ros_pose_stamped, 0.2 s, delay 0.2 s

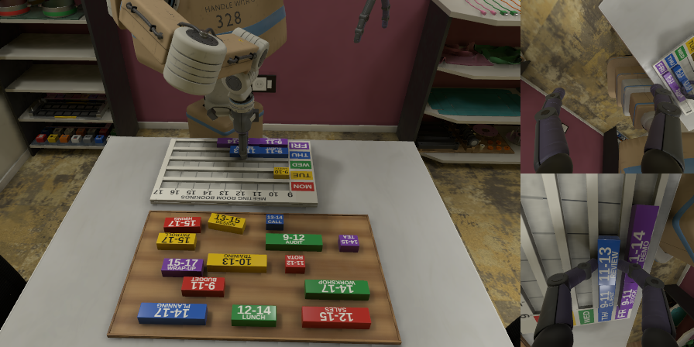R 211 -131 37, -9 13 -99, -63 76 16, 25, tips 0 -20 146, 0 21 146. L 339 242 291, 0 0 -100, 0 -100 0, 126, tips 0 75 146, 0 -74 147. Base. Camera 820 -766 661, -51 59 -63, 75 66 0
right_pose: {position: {x: 0.2112, y: -0.1315, z: 0.0368}, orientation: {x: 0.339, y: -0.937, z: -0.077, w: 0.020}}
right_gripper: {position: 0.0253}
right_thumb: {thumb_x: 0.0000, thumb_y: -0.0205, thumb_z: 0.1457}
right_index: {index_x: 0.0000, index_y: 0.0214, index_z: 0.1463}
left_pose: {position: {x: 0.3387, y: 0.2417, z: 0.2915}, orientation: {x: 1.000, y: 0.000, z: -0.001, w: 0.000}}
left_gripper: {position: 0.1261}
left_thumb: {thumb_x: 0.0000, thumb_y: 0.0746, thumb_z: 0.1460}
left_index: {index_x: 0.0000, index_y: -0.0741, index_z: 0.1465}
base: {forward: 0.0000, left: 0.0000, turn_left: 0.000}

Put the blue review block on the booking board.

right_pose: {position: {x: 0.2120, y: -0.1311, z: 0.0366}, orientation: {x: 0.339, y: -0.937, z: -0.077, w: 0.020}}
right_gripper: {position: 0.0350}
right_thumb: {thumb_x: 0.0000, thumb_y: -0.0255, thumb_z: 0.1456}
right_index: {index_x: 0.0000, index_y: 0.0257, index_z: 0.1465}
left_pose: {position: {x: 0.3386, y: 0.2420, z: 0.2915}, orientation: {x: 1.000, y: 0.000, z: -0.002, w: 0.001}}
